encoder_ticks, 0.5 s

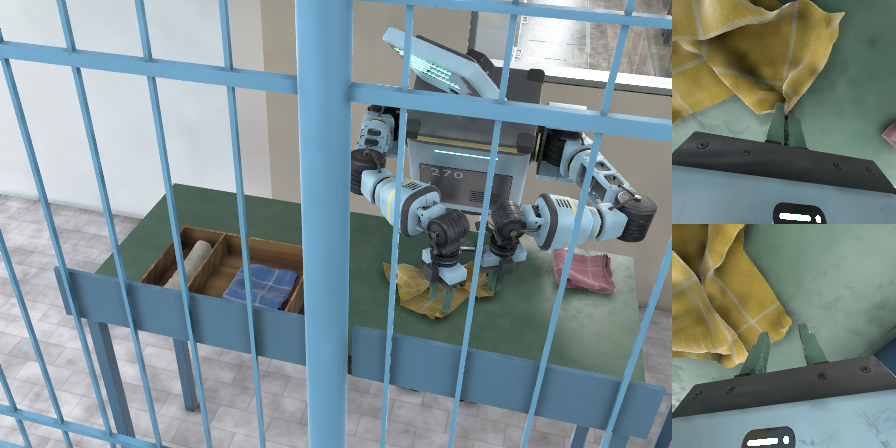R joints 127 1 -92 56 95 -91 -79, 608 10 60, 0 0 -100, 72 69 0, 41. L joints 119 34 -84 105 93 -94 -79, 485 127 31, -7 -4 -100, -50 87 0, 3. Torso joints 337. Base. Camera 1895 115 1170, -79 -22 -58, -27 96 0
3492,2054,1005,2683,3127,1008,1152,41,3398,2436,1088,3239,3106,983,1145,3,337,0,0,2048

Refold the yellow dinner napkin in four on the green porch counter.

3491,2062,994,2695,3136,1019,1383,41,3398,2437,1088,3239,3105,984,1144,5,337,0,0,2048
